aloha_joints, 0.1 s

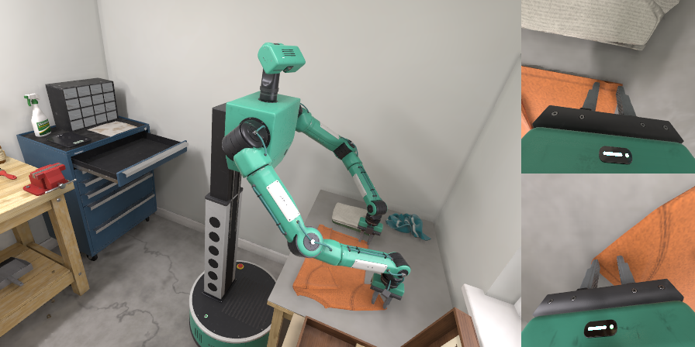R joints 46 12 -54 49 43 -78 -61, 690 -153 817, 0 0 -100, -100 0 0, 34. L joints 57 32 -92 75 67 -65 -41, 600 211 818, -1 0 -100, 100 0 -1, 33. Torso joints 822. Base. Camera 461 -1053 1740, -31 83 -47, 91 40 10
[1.000, 0.563, -1.603, 1.308, 1.164, -1.141, -0.723, 0.30, 0.811, 0.202, -0.946, 0.860, 0.750, -1.365, -1.070, 0.31, 0.822, 0.000, 0.000, 0.000]

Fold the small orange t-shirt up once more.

[0.996, 0.559, -1.603, 1.300, 1.164, -1.137, -0.726, 0.30, 0.811, 0.196, -0.947, 0.846, 0.749, -1.356, -1.075, 0.31, 0.822, 0.000, 0.000, 0.000]
